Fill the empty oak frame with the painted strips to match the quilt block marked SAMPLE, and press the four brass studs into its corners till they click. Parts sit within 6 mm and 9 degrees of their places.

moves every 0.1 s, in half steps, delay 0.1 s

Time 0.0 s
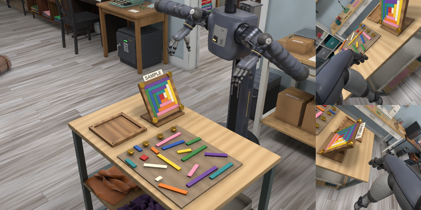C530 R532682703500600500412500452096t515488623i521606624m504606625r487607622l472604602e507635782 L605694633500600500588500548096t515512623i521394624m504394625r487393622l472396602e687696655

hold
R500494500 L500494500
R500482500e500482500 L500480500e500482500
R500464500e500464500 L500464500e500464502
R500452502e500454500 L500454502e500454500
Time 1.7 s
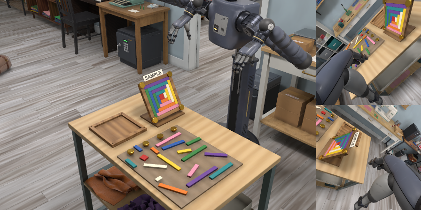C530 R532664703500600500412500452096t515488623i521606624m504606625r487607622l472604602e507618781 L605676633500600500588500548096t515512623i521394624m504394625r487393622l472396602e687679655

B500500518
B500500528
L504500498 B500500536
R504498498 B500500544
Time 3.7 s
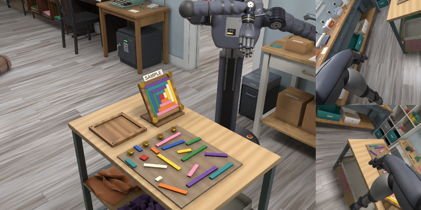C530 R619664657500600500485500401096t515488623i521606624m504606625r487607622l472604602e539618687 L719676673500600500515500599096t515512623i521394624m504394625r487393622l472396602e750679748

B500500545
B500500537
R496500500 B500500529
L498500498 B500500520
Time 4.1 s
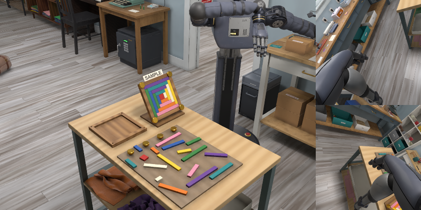C530 R633664658500600500498500400096t515488623i521606624m504606625r487607622l472604602e552618676 L730676686500600500502500600096t515512623i521394624m504394625r487393622l472396602e752679767

B500500511
L498498498 B502500503
B509500500
R498500498 L498500498 B520500499
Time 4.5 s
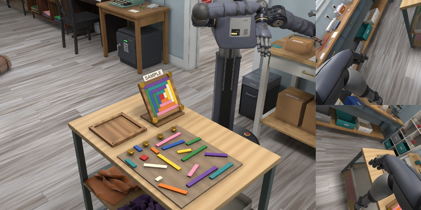C530 R636664657500600500501500400096t515488623i521606624m504606625r487607622l472604602e555618672 L732676689500600500499500600096t515512623i521394624m504394625r487393622l472396602e752679770

B531500499
B541500499
B549500500
B556500500
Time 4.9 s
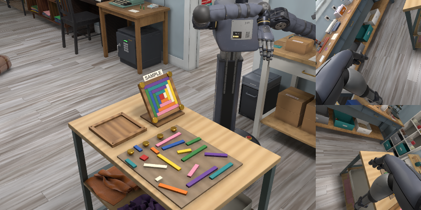C530 R636664640500600500500500400096t515488623i521606624m504606625r487607622l472604602e555618655 L732676671500600500499500600096t515512623i521394624m504394625r487393622l472396602e752679753

B561500500
B564500499
B566500499
B566500500
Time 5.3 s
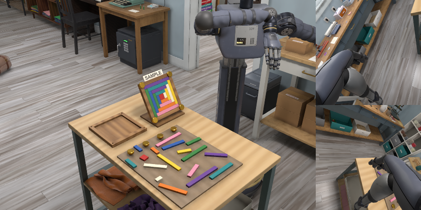C530 R636664612500600500500500400096t515488623i521606624m504606625r487607622l472604602e555618627 L732676643500600500499500600096t515512623i521394624m504394625r487393622l472396602e752679725

B563500500
B559500500
B553500499
B545500500
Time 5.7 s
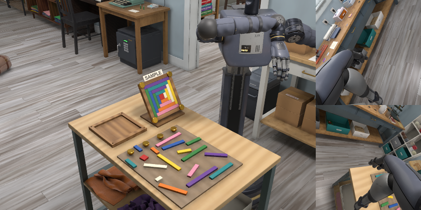C530 R636664588500600500500500400096t515488623i521606624m504606625r487607622l472604602e555618607 L732676619500600500499500600096t515512623i521394624m504394625r487393622l472396602e752679704

B536500500
B527500500
B516500500
hold
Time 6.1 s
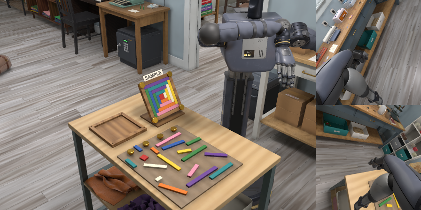C530 R636664572500600500500500400096t515488623i521606624m504606625r487607622l472604602e555618589 L732676603500600500500500600096t515512623i521394624m504394625r487393622l472396602e752679686

hold
B500500500
B501500498
B501500495
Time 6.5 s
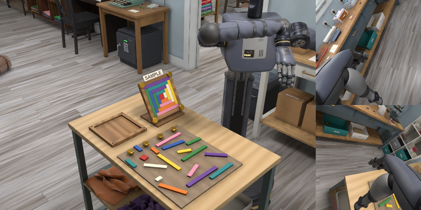C530 R636664574500600500500500400096t515488623i521606624m504606625r487607622l472604602e555618589 L732676605500600500500500600096t515512623i521394624m504394625r487393622l472396602e752679686

B500500489
B500500484
B500500479
B500500475
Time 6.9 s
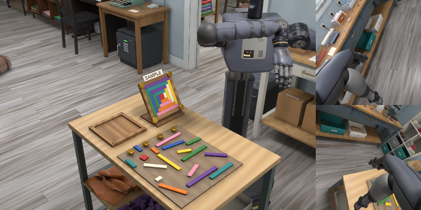C530 R632664573500600500497500400096t515488623i521606624m504606625r487607622l472604602e552618591 L729676600500600500503500600096t515512623i521394624m504394625r487393622l472396602e752679682

R498500498 L498500498 B500500470
B500500465
L498500498 B500500461
B500500457
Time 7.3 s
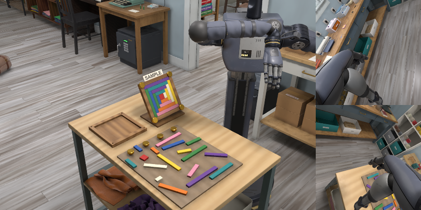C530 R619664572500600500485500401096t515488623i521606624m504606625r487607622l472604602e542618600 L719676588500600500514500599096t515512623i521394624m504394625r487393622l472396602e751679667

R498500502 B500500453
B500500448
B500500444
R498500500 B500500441
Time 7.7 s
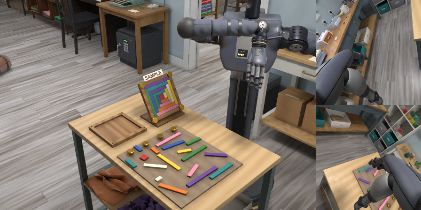C530 R604664574500600500472500404096t515488623i521606624m504606625r487607622l472604602e533618609 L705676576500600500528500596096t515512623i521394624m504394625r487393622l472396602e748679652

B500500438
B500500434
B500500431
L498500500 B500500428
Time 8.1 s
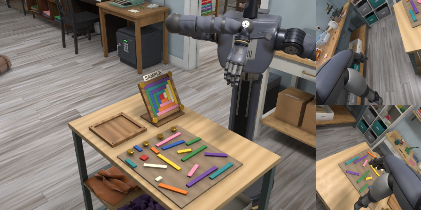C530 R583664579500600500454500411096t515488623i521606624m504606625r487607622l472604602e520618628 L683676562500600500546500589096t515512623i521394624m504394625r487393622l472396602e740679629

B500500426
B500500423
B500500421
B500500419
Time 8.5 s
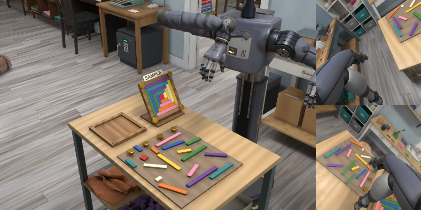C530 R558664593500600500433500426096t515488623i521606624m504606625r487607622l472604602e509618659 L650676550500600500567500574096t515512623i521394624m504394625r487393622l472396602e720678597

B500500418
B500500416
B500500415
B500500414
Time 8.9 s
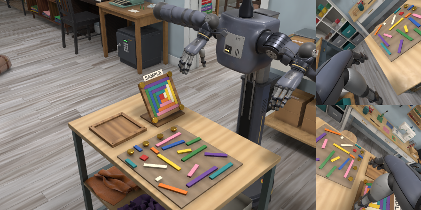C530 R540664609500600500418500443096t515488623i521606624m504606625r487607622l472604602e506618681 L620676547500600500582500557096t515512623i521394624m504394625r487393622l472396602e702678580

B500500414
B500500414
R500500502 B500500414
B500500414
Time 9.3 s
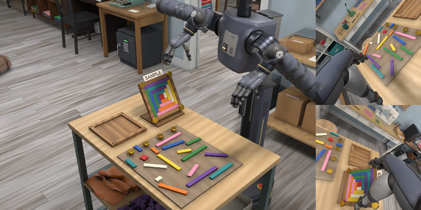C530 R523664633500600500406500466096t515488623i521606624m504606625r487607622l472604602e510618711 L584676552500600500594500534096t515512623i521394624m504394625r487393622l472396602e673678563

L500498502 B500500415
B500500416
B500500417
B500500419
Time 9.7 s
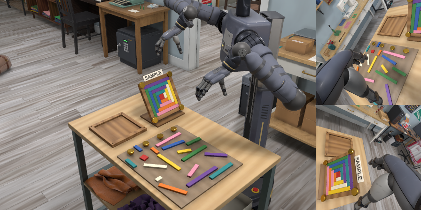C530 R514664660500600500400500492096t515488623i521606624m504606625r487607622l472604602e521618739 L552676567500600500600500509096t515512623i521394624m504394625r487393622l472396602e640678554

B500500421
B500500423
B500500425
B500500428
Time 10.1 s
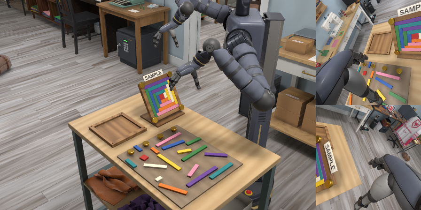C530 R512664687500600500401500516096t515488623i521606624m504606625r487607622l472604602e538618762 L527676587500600500599500485096t515512623i521394624m504394625r487393622l472396602e608678553

B500500431
B500500434
B500500437
L500500498 B500500441
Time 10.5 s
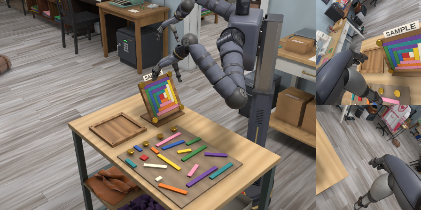C530 R515664710500600500407500536096t515488623i521606624m504606625r487607622l472604602e557618778 L509676609500600500593500464096t515512623i521394624m504394625r487393622l472396602e581678559

B500500445
R500498498 B500500448
L502500500 B500500452
B500500456
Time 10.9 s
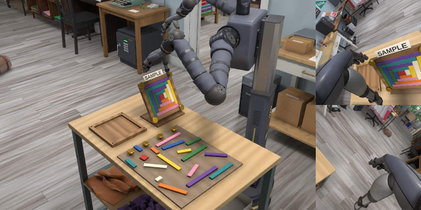C530 R521664727500600500414500551096t515488623i521606624m504606625r487607622l472604602e574618787 L498676628500600500586500449096t515512623i521394624m504394625r487393622l472396602e561678568

B500500461
B500500466
L500500498 B500500470
B500500475
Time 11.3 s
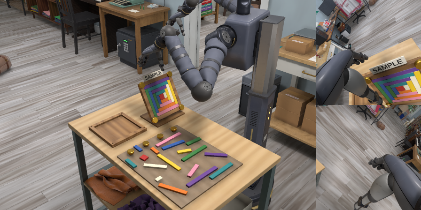C530 R527664738500600500420500560096t515488623i521606624m504606625r487607622l472604602e587618792 L493676643500600500580500440096t515512623i521394624m504394625r487393622l472396602e547678576

B500500479
B500500484
R500500498 L502500498 B500500489
B500500495
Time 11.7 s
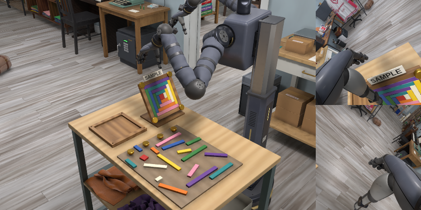C530 R530664744500600500424500565096t515488623i521606624m504606625r487607622l472604602e594618795 L490676651500600500576500435096t515512623i521394624m504394625r487393622l472396602e540679581

hold
hold
hold
Li499500500m500505500r500501500
Li497500500m500529496r500518501l500505503
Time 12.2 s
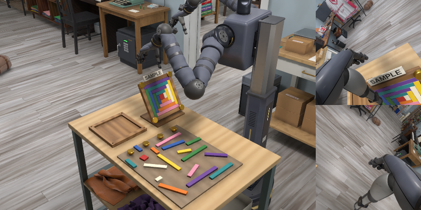C530 R531664744500600500424500566096t515488623i521606624m504606625r487607622l472604602e595618795 L490676651500600500576500435096t515512623i521394624m504394625r487393622l472396602e539679582

Li496500500m501553477r501547490l503533506
Li495500500m502551460r502561461l507560489
Lm502529457r502542450l507555459
Lm501509473r501515459l502527455
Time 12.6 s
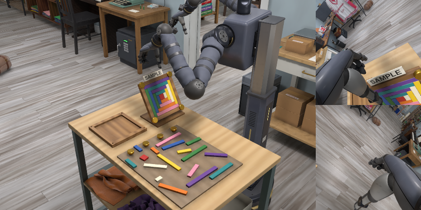C530 R530664744500600500424500566096t515488623i521606624m504606625r487607622l472604602e595618795 L490676651500600500576500435076t515512623i517395624m505447602r488444607l476434607e540679582

Lm500501490l501504471
Lm500500497r500500494l500499491
Ll500499497
Ll500500499
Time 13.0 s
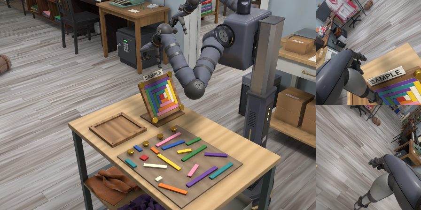C530 R530664744500600500424500565096t515488623i521606624m504606625r487607622l472604602e595618795 L490676651500600500576500435072t515512623i515395624m506456575r490460567l478461560e540679582

Ll501500499
hold
L500500502
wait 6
L500500498
hold
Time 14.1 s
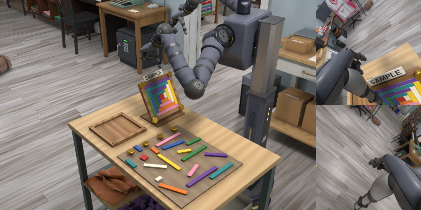C530 R530664744500600500424500566096t515488623i521606624m504606625r487607622l472604602e595618795 L490676651500600500576500435072t515512623i515395624m506456575r490460566l479461560e539679582

hold
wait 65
L495500470500502500500t500494502i500512502
L489500436t500488502i500517502
L484506408500504500500t500489501i500515501
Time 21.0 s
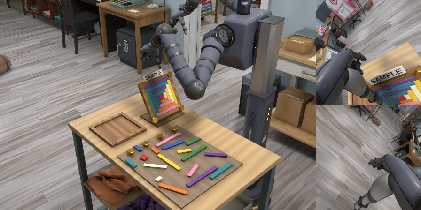C530 R530664744500600500424500566096t515488623i521606624m504606625r487607622l472604602e595618795 L490676649500600500575500434069t515511623i515398625m506456575r490460566l479461560e541680582

L484516392500506500500t500489500i500511500e552532497
L492534388t500491500i500511500e572520489
L502550394498504500500t500490500i500511500e576520490
L512562404498506500500t500490500i500511500
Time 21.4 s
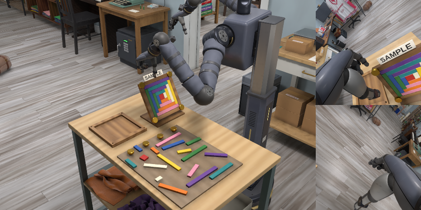C530 R530664744500600500424500565096t515488623i521606624m504606625r487607622l472604602e595618795 L487682623500600500573500432042t515494625i515419626m506456575r490460566l479461560e557688581

L518572412500506500500t500491500
L524580419500504500500t500492500i500506500
L532586425498504502500t500491500i500504500
L541588429498506500500t500498500
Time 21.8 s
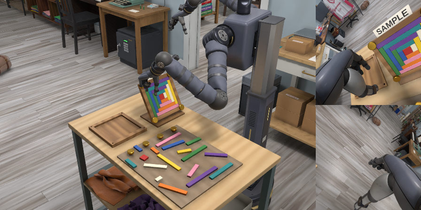C530 R530664744500600500424500565096t515488623i521606624m504606625r487607622l472604602e595618795 L492698604500600501571500429025t515483625i515429626m506456574r490460566l479461560e572697585

L545588433t501487497i502516496m500500498r500500498l500500499
L549586437498504500500t500496500i500501500m500501500r501500500
L551586441498506502500t501489498i501508498m500500499r500500499
L555584445500506500500t499501501i499493502m500500501r500500501
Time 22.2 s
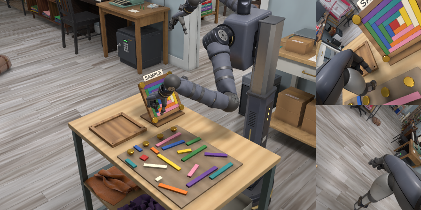C530 R531664744500600500424500566096t515488623i521606624m504606625r487607622l472604602e595618795 L500715591500600500568500427011t516474624i516438624m506456573r490460566l479461559e583701589

L553582451500504500500i499494501l500500501
L537570463498504500500
L522556478
L510532492
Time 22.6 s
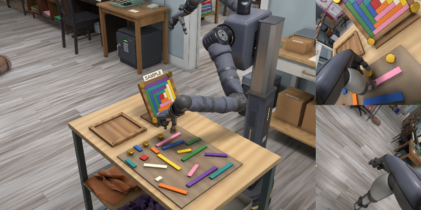C530 R531664744500600500424500565096t515488623i521606624m504606625r487607622l472604602e595618795 L511733581500600500566500424015t515474625i515432626m506456574r490460566l478461560e592703594

L502510500500500500500
L500498500
hold
hold
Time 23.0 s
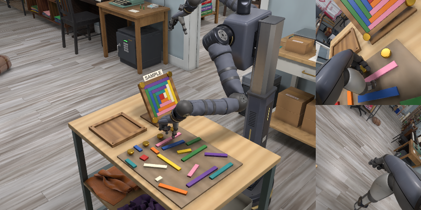C530 R530664744500600500424500566096t515488623i521606624m504606625r487607622l472604602e595618795 L512737580500600500565500424016t515475625i515431626m506456574r490460566l478461560e593704595

L500500500
L498508500
L496522502
L496528504
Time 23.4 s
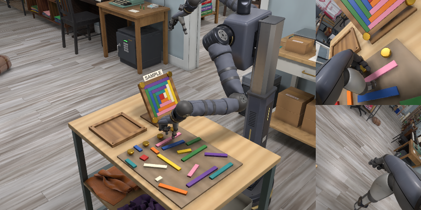C530 R531664744500600500424500565096t515488623i521606624m504606625r487607622l472604602e595618795 L512738580500600500565500424016t515475625i515431626m506456574r490460566l478461560e593704595

L498524502
L500520500
L502518500
L502514500
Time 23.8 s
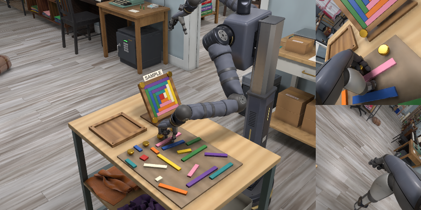C530 R531664744500600500424500565096t515488623i521606624m504606625r487607622l472604602e595618795 L511743580500600500565500424016t515475625i515431626m506456574r490460566l478461560e592706596

R500500500 L500514500
Lt500501500
hold
hold
L500508500t500495500i500505500
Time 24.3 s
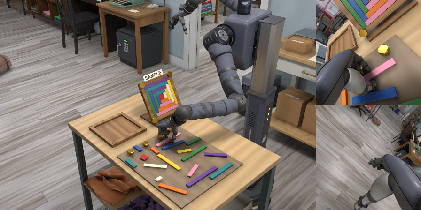C530 R531664744500600500424500565096t515488623i521606624m504606625r487607622l472604602e595618795 L511743580500600500565500424016t515476624i515432625m506456574r490460566l478461560e592706596

L500504500
Lt500494500i500505500
L502504498t500498499i500503499
L504504496t501495498i501507498m500500498r500500498l501500498
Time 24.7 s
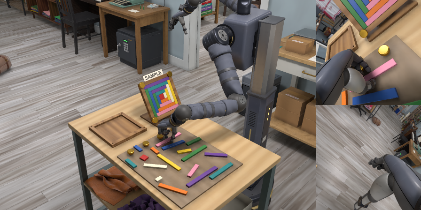C530 R531664744500600500424500566096t515488623i521606624m504606625r487607622l472604602e595618795 L511743580500600500565500424011t515471625i515434626m506456574r490460566l478461560e592706596

Lt501494499i501507499m500500497r500500497l501500497
Li501505499m500500497r500500497
Lt500497500m500500497r500500497l501500497
Lt500497499i500505499m500500497r500500497
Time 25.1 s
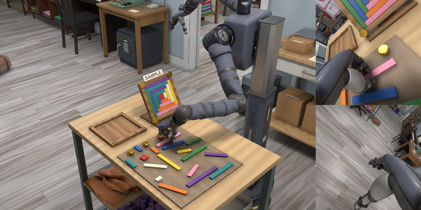C530 R531664744500600500424500566096t515488623i521606624m504606625r487607622l472604602e595618795 L511743580500600500565500424005t515468624i516438625m506456571r490460563l479461557e592706596

L500498500m500500497r500500497l500499498
L496472500500504500500m500500497r500499498
L484446498500510500500t500496499r500499498l500499499
R500500500 L454446493500526498500
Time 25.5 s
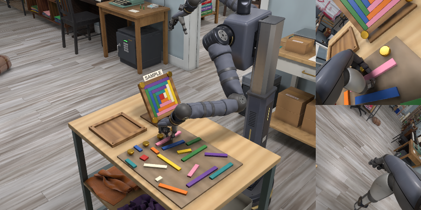C530 R531664744500600500424500565096t515488623i521606624m504606625r487607622l472604602e595618795 L511739580500600500564500423006t515468624i515439625m507456567r490459560l479460555e592705595

L424462492502546498500
L404480494502554498500
L396494498500554498500
L398498510500554498500e363438475
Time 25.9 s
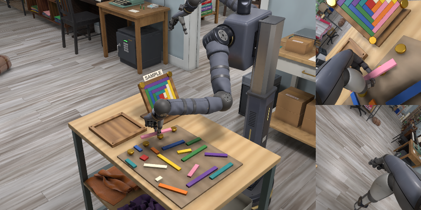C530 R530664744500600500424500565096t515488623i521606624m504606625r487607622l472604602e595618795 L494733578502600501535500406006t515468624i515439625m507456567r490459559l479460554e572697585

L404498524500556498500e366430489
L413498540500554498500e372440509
L419496556500554498500
L433496569498554498500
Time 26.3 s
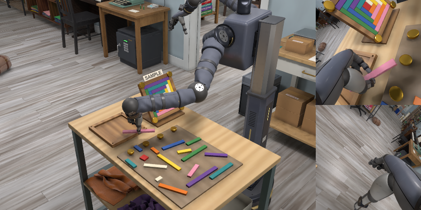C530 R531664744500600500424500566096t515488623i521606624m504606625r487607622l472604602e595618795 L471733587505600500488501401005t515468624i515439625m507456567r490459559l479460554e536681585

L450494583498554498500
L466496591500552498500e435468533
L478498592500552498500e447474533
L488504596498552498500e455492537
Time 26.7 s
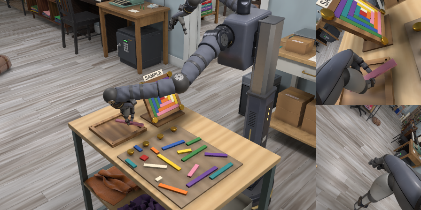C530 R530664744500600500424500566096t515488623i521606624m504606625r487607622l472604602e595618795 L463732603506600497454500411005t515468624i515439625m507456567r490459559l479460554e523675591

L490510596500552498500e457504545
L493524572500542498500e467516545
L497534546500528500500e479522536
R502500500 L500528522500514500500
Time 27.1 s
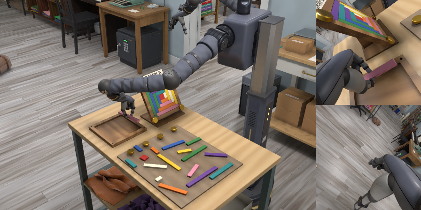C530 R530664744500600500424500565096t515488623i521606624m504606625r487607622l472604602e595617795 L461736621505600493425500434005t515468624i515439625m507456567r490459559l479460554e513677602

L500510506
hold
hold
L500506498502498500500
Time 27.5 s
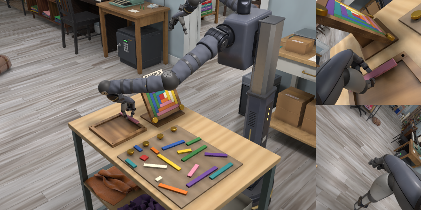C530 R531664744500600500424500565096t515488623i521606624m504606625r487607622l472604602e595617795 L461738622505600494424500435005t515468624i515439625m507456567r490459559l479460554e512678603

L498512494502496502500
L498512494
L500508498
L500508502
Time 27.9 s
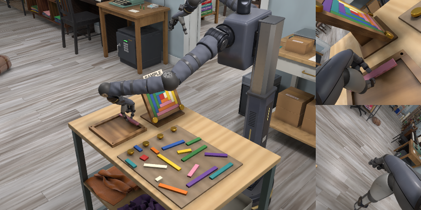C530 R531664744500600500424500566096t515488623i521606624m504606625r487607622l472604602e595617795 L460740621505600495425500434005t515468624i515439625m507456567r490459559l479460554e513678603

R500500500 L500508500
L498504502
L496500504
L496500504
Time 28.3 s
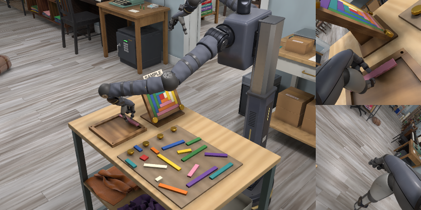C530 R530664744500600500424500566096t515488623i521606624m504606625r487607622l472604602e595617795 L460741621505600495425500434005t515468624i515439625m507456567r490459559l479460554e512679604

hold
hold
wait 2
L500498500t501496499i501503499
Lt500499500i500501500
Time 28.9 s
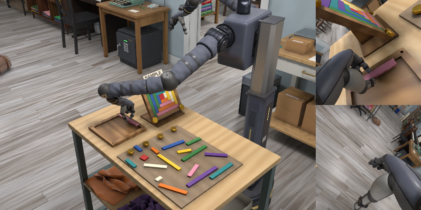C530 R530664744500600500424500566096t515488623i521606624m504606625r487607622l472604602e595617795 L460741622505600495425500434005t515468624i515439625m507456567r490459559l479460554e512679605

Lt500501500i500499500
L502500500t500502500i500498500
Lt500503500i500497500
Lt500505500i499494500m500500501r500500501l500500501
